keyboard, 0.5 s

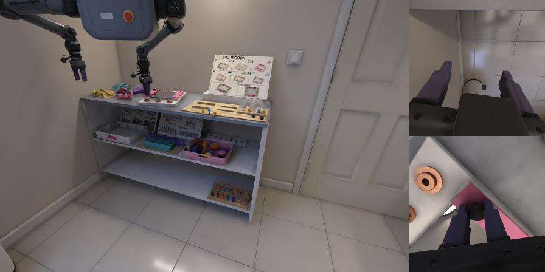R -425 356 1467, 1 100 0, -73 0 68, 25. L -850 248 1394, 0 100 0, 86 0 -52, 76. Base. Camera 1239, 0 44 90, 100 -1 0

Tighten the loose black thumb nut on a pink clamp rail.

R> e59 x25
